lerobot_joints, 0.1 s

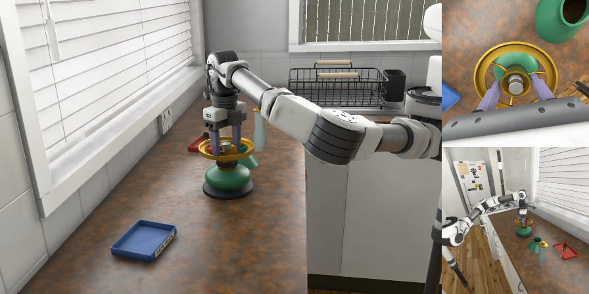R joints -50 101 74 97 76 104 166, 739 -2 114, 0 0 -100, -61 -79 0, 62. Torso joints 581. Base. Camera 574 1006 513, 16 -92 -36, -99 -16 -4
{"j1.pos": -49.7, "j2.pos": 101.4, "j3.pos": 74.1, "j4.pos": 97.4, "j5.pos": 76.3, "j6.pos": 103.8, "j7.pos": 166.5, "grip.pos": 57, "t1.pos": 581.1, "forward.pos": 0.0, "left.pos": 0.0, "turn_left.pos": 0.0}

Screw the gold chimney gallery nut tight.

{"j1.pos": -49.8, "j2.pos": 101.9, "j3.pos": 74.3, "j4.pos": 97.3, "j5.pos": 76.0, "j6.pos": 103.5, "j7.pos": 161.1, "grip.pos": 57, "t1.pos": 581.2, "forward.pos": 0.0, "left.pos": 0.1, "turn_left.pos": 0.0}
